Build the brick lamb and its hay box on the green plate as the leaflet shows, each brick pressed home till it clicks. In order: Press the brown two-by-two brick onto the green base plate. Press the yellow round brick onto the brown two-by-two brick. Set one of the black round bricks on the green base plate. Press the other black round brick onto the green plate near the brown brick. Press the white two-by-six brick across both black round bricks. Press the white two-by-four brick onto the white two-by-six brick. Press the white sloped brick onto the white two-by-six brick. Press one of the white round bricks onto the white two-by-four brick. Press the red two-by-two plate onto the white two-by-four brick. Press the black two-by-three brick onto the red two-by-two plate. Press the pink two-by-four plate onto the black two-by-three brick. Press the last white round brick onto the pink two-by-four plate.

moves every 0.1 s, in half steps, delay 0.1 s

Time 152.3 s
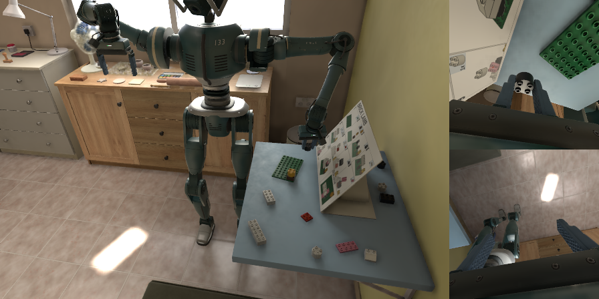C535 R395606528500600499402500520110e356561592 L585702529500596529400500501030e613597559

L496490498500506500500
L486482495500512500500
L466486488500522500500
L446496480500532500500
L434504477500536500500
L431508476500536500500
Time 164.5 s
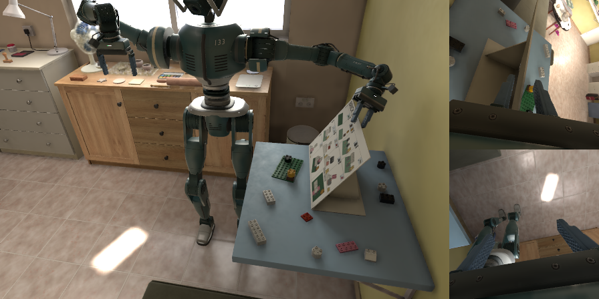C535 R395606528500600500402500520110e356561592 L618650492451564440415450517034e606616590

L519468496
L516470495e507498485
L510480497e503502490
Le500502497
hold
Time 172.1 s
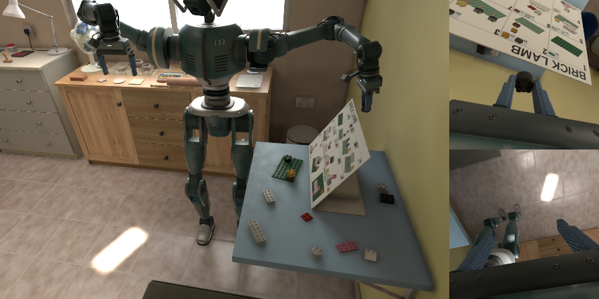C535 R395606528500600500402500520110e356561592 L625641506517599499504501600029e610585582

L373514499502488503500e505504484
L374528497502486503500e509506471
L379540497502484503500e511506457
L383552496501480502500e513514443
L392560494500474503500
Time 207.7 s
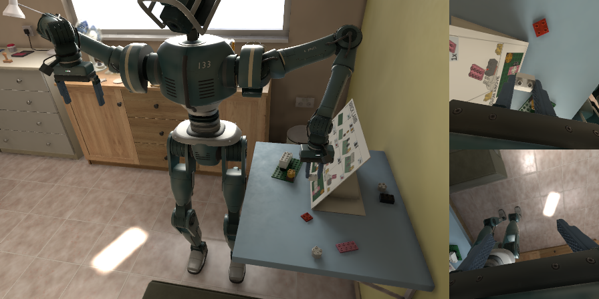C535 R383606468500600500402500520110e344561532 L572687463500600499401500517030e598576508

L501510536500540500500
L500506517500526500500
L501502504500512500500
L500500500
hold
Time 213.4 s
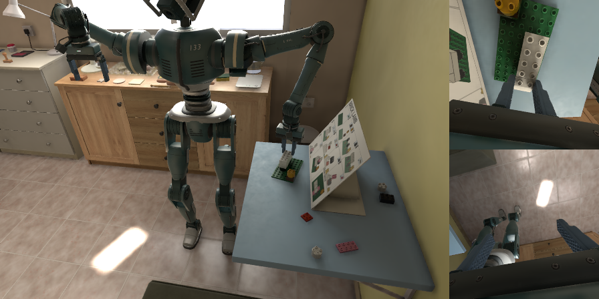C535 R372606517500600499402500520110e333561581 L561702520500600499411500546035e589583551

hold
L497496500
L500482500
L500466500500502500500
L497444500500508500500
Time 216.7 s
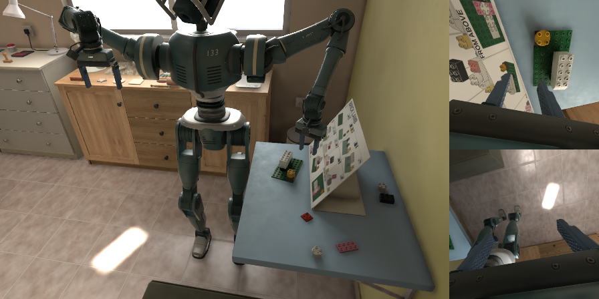C535 R389606498500600500402500520110e349561562 L577685500500600499426500567048e602571539

hold
L502492496500506500500
L505482489500512500500
L514462472500522500500
L526442454500528500500
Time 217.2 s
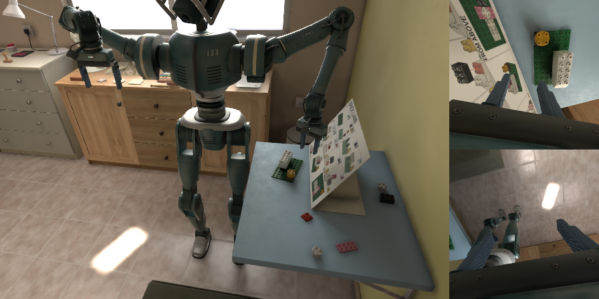C535 R389606498500600499402500520110e350561562 L577683498500600499430500571048e601570540

L537428446500530500500
L545420447500528500500e487482527
L553416457500526500500e488488534
L555416467501524502500e488490534
L562416477501520502500e488492534
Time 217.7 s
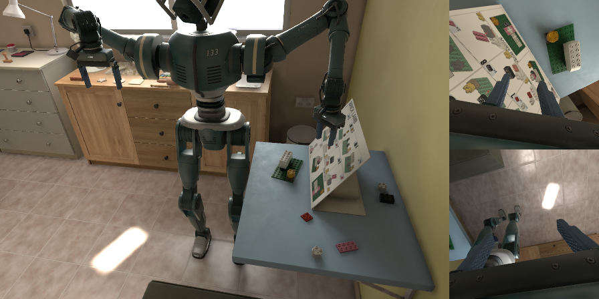C535 R389606498500600499402500520110e350561562 L589663486500600499449501586048e598563546

L568418485500518500500
L579424489500518500500
L586436489500520500500
L595458488500520500500
L601482486500520500500
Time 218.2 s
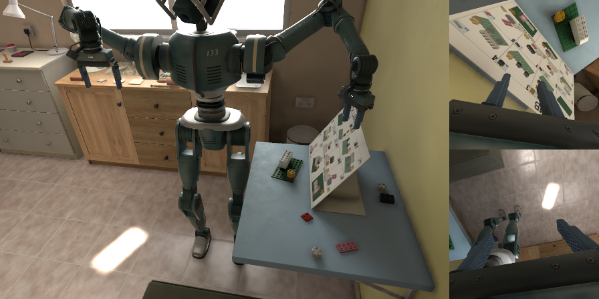C535 R389606498500600499402500520110e350561562 L609643482499600500465500594048e595563552

L601514483500520500500
L596540479500518497500
L585564477500516497500
L573578479500516497500
L563590481499514498500
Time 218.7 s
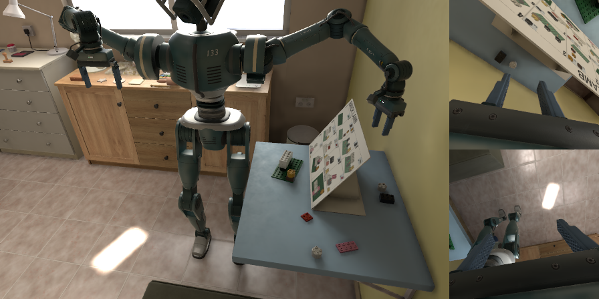C535 R389606498500600499402500520110e350561562 L633651477499600500480500598048e601571543

L554598483499514498500
L544604485499512498500
L535606487499510498500
L527608490502508499500
L520608493502508499500
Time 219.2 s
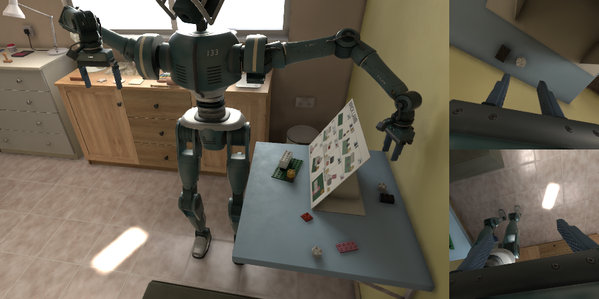C535 R389606498500600499402500520110e350561562 L646677473499600500491500600048e606586529

L512604496499508498500
L508594497499506498500
L504570499499504498500
L500546500
L501520502
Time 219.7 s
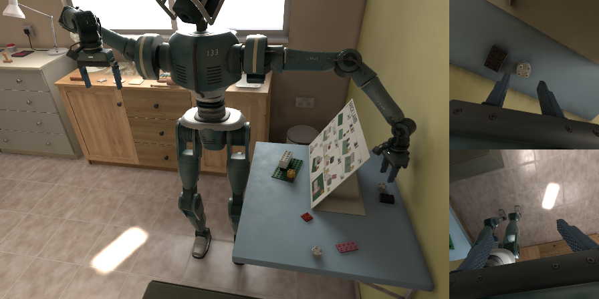C535 R389606498500600499402500520110e350561562 L648700472500600500497500600048e605599516

L500506500
hold
hold
hold
L496512498
L494526495
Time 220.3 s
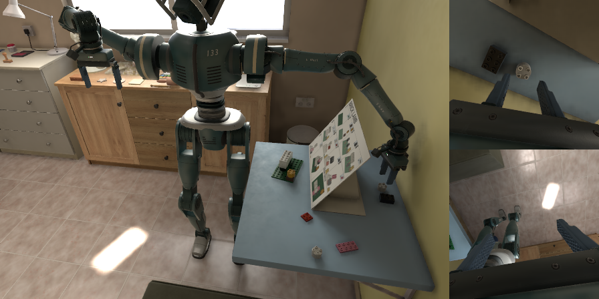C535 R389606498500600500402500520110e350561562 L648702472500600500497500600048e605601515

L495540496501498502500
L496546498
L497538500
L500524500
L501510502
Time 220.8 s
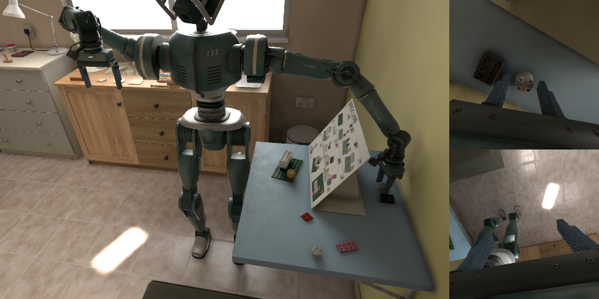C535 R389606498500600500402500520110e350561562 L647711472499600500496500600048e603608510

L500504500
hold
L500500500500500500460
L500500500500500500460
L500500500500500500460
L500500500500500500464
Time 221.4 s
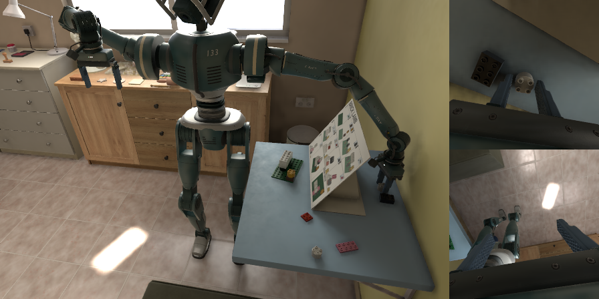C535 R389606498500600499402500520110e350561562 L647712472500600500496500600036e603609509

hold
hold
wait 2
L500484500500498500500
L500464500500496500500
L498434501500490500500
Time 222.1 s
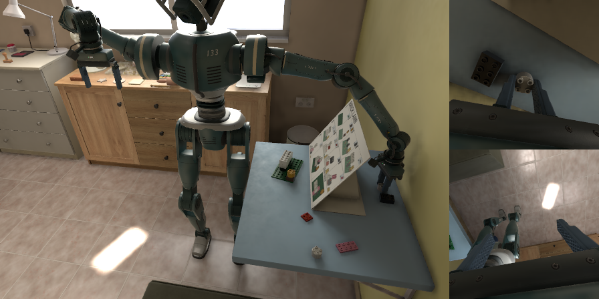C535 R389606498500600500402500520110e350561562 L647711472499600500496500600029e603608510

L497410502500482500500
L493394508500474500500
L489392513500468500500e506434570
L486396518500466500500e502442568
L480398520501464502500
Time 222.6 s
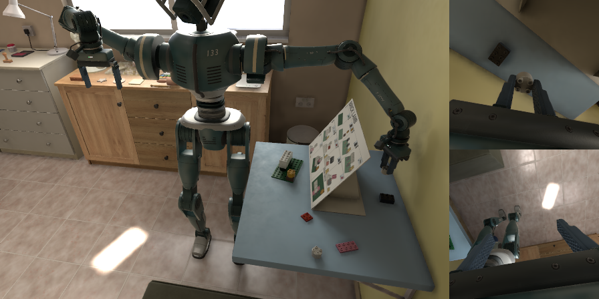C535 R389606498500600500402500520110e350561562 L646688473500600500478500597029e606592523

L473402524501464502500
L467402526500466500500
L462402526500470500500
L458402523501476502500
L454404521501480502500e477452549
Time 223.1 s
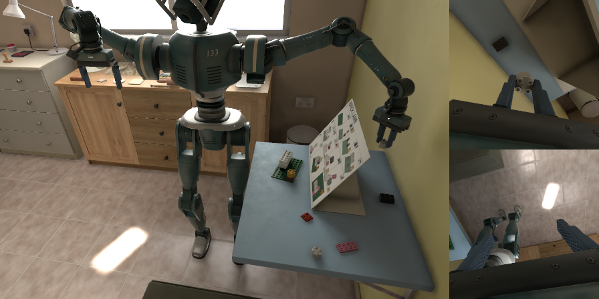C535 R389606498500600500402500520110e350561562 L638662479500600499449501586029e603576539

L447408519501484502500e474456549
L437418519501488502500
L424432521501488502500
L411468520500488500500
L402502522500486500500
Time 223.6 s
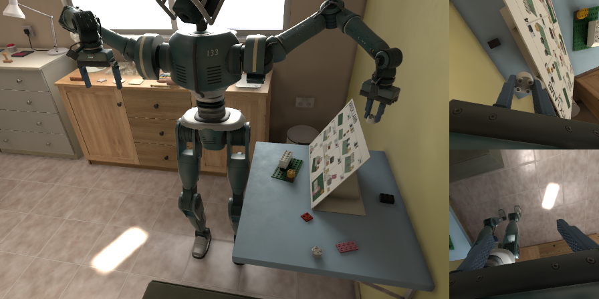C535 R389606498500600500402500520110e350561562 L623639485500600500437500578029e596563552

L404536521501486502500
L413558519501484502500
L420574516498484501500
L427580516498486501500
L431582514500486500500e516508471
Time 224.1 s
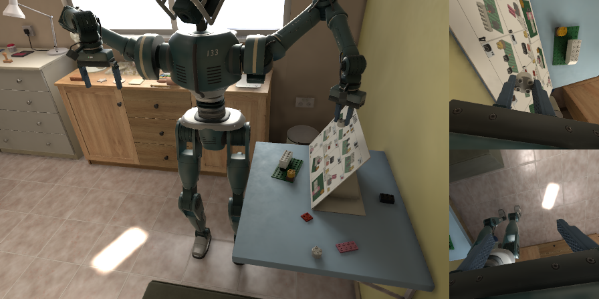C535 R389606498500600500402500520110e350561562 L599649490500600500427500568029e591558556

L433586514500484500500
L438588510500482500500
L441590511500482500500
L445590510500482500500
L453586510498480501500
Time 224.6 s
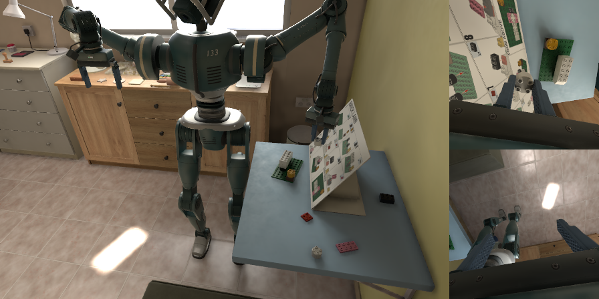C535 R389606498500600499402500520110e350561562 L582671493500600500418500558029e597562543

L470568507498482501500
L485546503500486500500
L496522501
hold
hold
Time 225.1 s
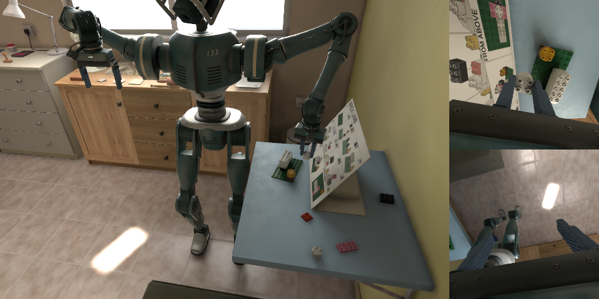C535 R389606498500600499402500520110e350561562 L574687495499600500412499547029e603573533

hold
B496495500
B491487500
B484479500
B480473500
B477470500
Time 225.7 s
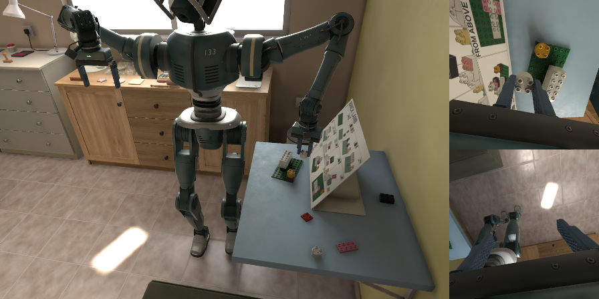C535 R385606502500600500402500520110e346561566 L571687499499600500412499547029e599573537

B477470500
B480473500
B485479500
B491488500
hold
